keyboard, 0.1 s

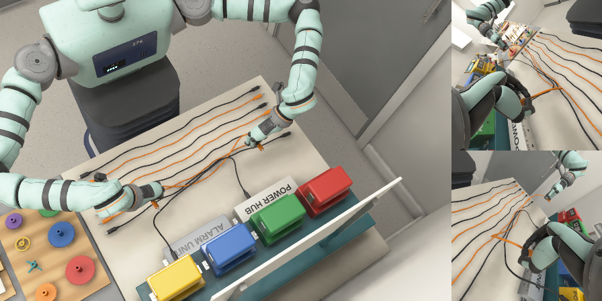R -103 1153 375, 0 100 0, 88 0 47, 0, tips 14 32 90, 16 44 92, 6 37 56. L 177 1153 550, 0 100 0, 82 0 58, 0, tips 14 -33 90, 16 -45 92, 6 -37 56. Base. Camera 1290, 7 91 41, 100 -8 0

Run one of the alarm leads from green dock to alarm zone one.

R> d1 f1 w1 q1 L> a1 e1 thumb 0 -1 -1 index 0 1 -1
